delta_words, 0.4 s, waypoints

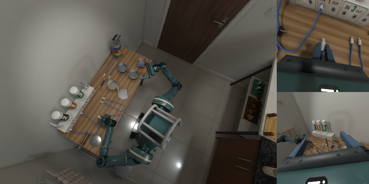R 57 991 481, -97 7 -25, -25 1 97, 110. L -311 1301 124, -66 70 28, 40 1 92, 14. Base. Camera 1375, 5 95 29, 100 -5 0

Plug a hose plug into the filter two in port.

R right 0 tipaway 0 L left 48 up 54 near 41 cw 1 close 14
